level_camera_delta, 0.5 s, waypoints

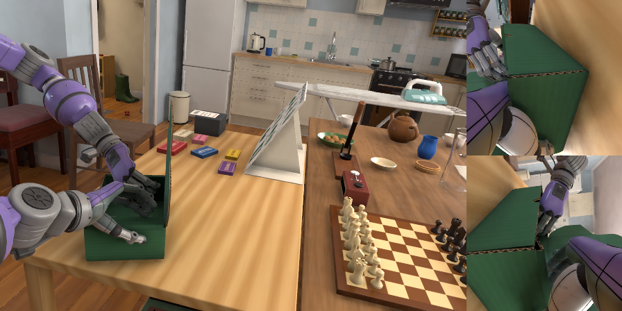R -139 382 560, 74 61 27, -12 -27 96, 52, tips 15 14 125, 21 80 125, 4 81 125, -13 81 122. L -168 418 761, 78 60 19, -22 -2 98, 3, tips 12 -35 124, 24 -53 123, 5 -53 124, -12 -54 122. Base. Camera 1230, 4 36 93, 99 -11 0

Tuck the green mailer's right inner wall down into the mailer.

R502519498470501494450t503539489i499478496m500488497r500494500 L500504501500501499497t504465483i496513494m500508496r501505498 B500500500
